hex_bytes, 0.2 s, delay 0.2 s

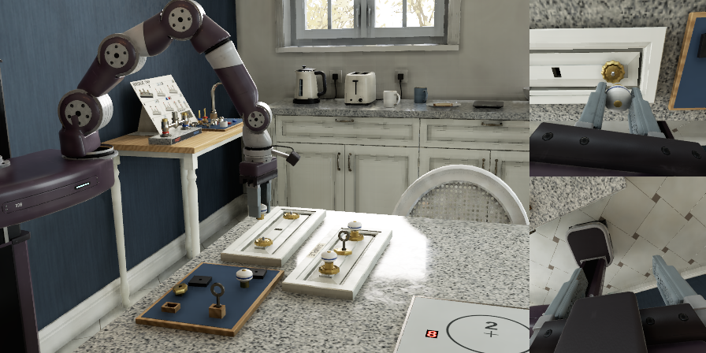R -483 265 956, 0 100 0, -50 0 -86, 94. L -26 444 1488, -1 100 1, -52 0 -85, 33. Base. Camera 551, -1 24 97, 100 3 0

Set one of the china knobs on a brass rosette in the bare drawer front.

8027FC7FF8008008000008097F78B47FC7EC7C2B6F800800800
